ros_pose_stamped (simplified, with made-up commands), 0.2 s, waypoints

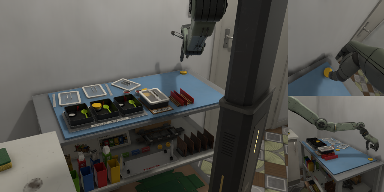R 541 -664 947, 21 1 -98, 6 -100 0, 36, tips 20 18 148, 20 94 150, 8 52 90, -13 48 80. Base. Camera -414 986 1599, 55 -70 -45, -78 -62 1
pose: {position: {x: 0.5410, y: -0.6642, z: 0.9469}, orientation: {x: -0.994, y: -0.032, z: -0.105, w: 0.004}}
gripper: {position: 0.0359}
thumb: {thumb_x: 0.0199, thumb_y: 0.0183, thumb_z: 0.1484}
index: {index_x: 0.0197, index_y: 0.0942, index_z: 0.1497}
middle: {middle_x: 0.0082, middle_y: 0.0523, middle_z: 0.0896}
ring: {ring_x: -0.0134, ring_y: 0.0483, ring_z: 0.0796}
base: {forward: 0.0000, left: 0.0000, turn_left: 0.000}

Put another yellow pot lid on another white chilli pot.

pose: {position: {x: 0.5411, y: -0.6644, z: 0.9287}, orientation: {x: -0.994, y: -0.032, z: -0.105, w: 0.003}}
gripper: {position: 0.0358}
thumb: {thumb_x: 0.0201, thumb_y: 0.0185, thumb_z: 0.1484}
index: {index_x: 0.0197, index_y: 0.0940, index_z: 0.1497}
middle: {middle_x: 0.0082, middle_y: 0.0523, middle_z: 0.0897}
ring: {ring_x: -0.0135, ring_y: 0.0483, ring_z: 0.0789}
